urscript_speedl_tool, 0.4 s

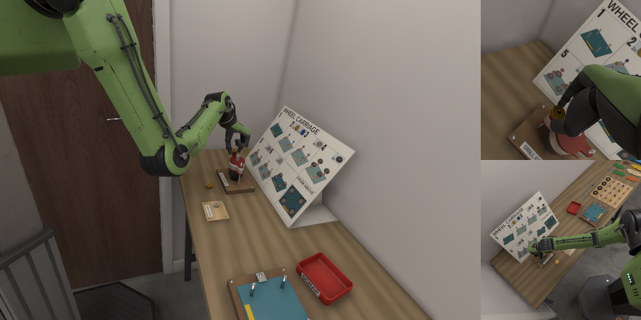R 29 415 842, -1 100 2, 81 0 58, 12, tips 15 28 124, 15 67 125, 6 44 74, -10 40 66. Base. Camera 533, 6 47 88, 99 -12 0

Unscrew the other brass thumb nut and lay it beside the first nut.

speedl(in_tool([0.000, 0.000, 0.000, 0.00, 0.00, 0.00]), a=5)
rq_move(233)
set_thumb([0.002, 0.007, -0.002])
set_index([0.004, -0.007, -0.002])
set_middle([0.000, 0.000, 0.000])
set_ring([0.000, 0.000, 0.000])
set_base([0.000, 0.000, 0.000])
